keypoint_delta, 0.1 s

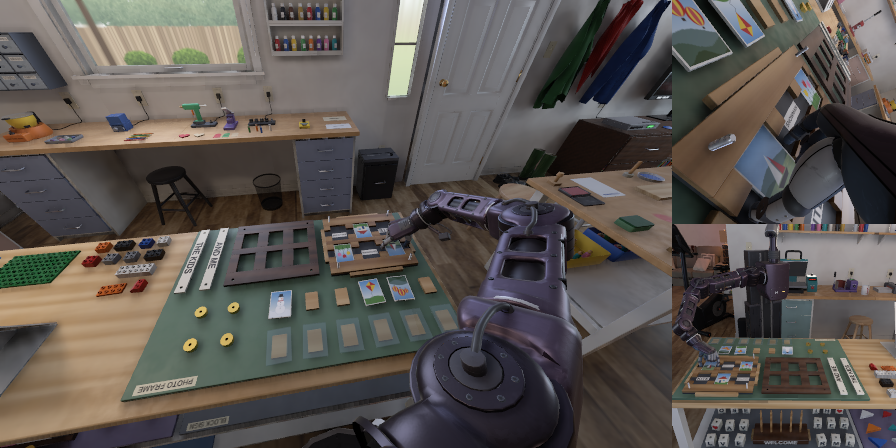R 189 535 508, -4 98 21, -99 -1 -15, 45, tips 13 -1 104, 13 78 105, 5 36 60, -9 34 53, -19 33 48. Base. Camera 567, 0 65 76, 100 0 0

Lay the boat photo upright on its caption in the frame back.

R500495500504500500495499499t499500500i500500499m500500502r500500501l500500500 B500500500
